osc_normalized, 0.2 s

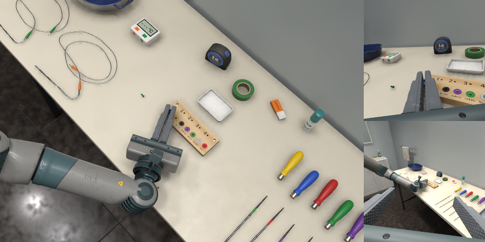R 596 -18 402, -18 95 -27, 97 13 -21, 128. L 460 761 39, 25 94 -21, 96 -27 -4, 5. Camera 440 331 934, 5 41 -91, 100 2 7

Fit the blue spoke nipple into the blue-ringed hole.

[0.000, 0.000, 0.000, 0.000, 0.000, 0.000, -1.00, 0.001, -0.001, -0.019, 0.000, 0.000, 0.000, 1.00]
